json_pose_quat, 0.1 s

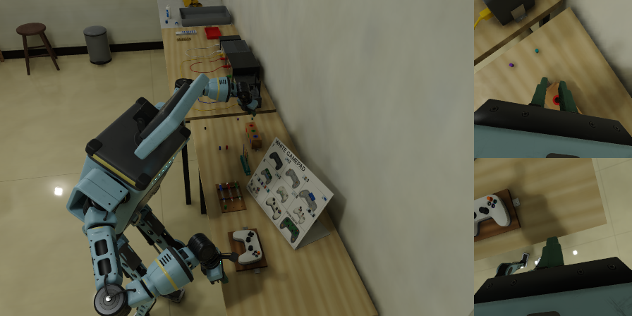R 512 -215 124, 31 17 -93, 49 -87 0, 0. L 223 837 114, 13 41 -90, 96 -28 1, 23. Base. Camera 834 -958 1364, -28 72 -64, 93 38 2
{"right": {"position": [0.512, -0.215, 0.124], "rotation": [0.045, -0.951, -0.249, -0.175], "gripper": 0.000}, "left": {"position": [0.223, 0.837, 0.114], "rotation": [0.127, -0.779, -0.587, -0.181], "gripper": 0.023}, "base": [0.000, 0.000, 0.000]}

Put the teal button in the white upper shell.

{"right": {"position": [0.512, -0.215, 0.123]}, "left": {"position": [0.207, 0.878, 0.083], "rotation": [0.131, -0.762, -0.607, -0.182]}}
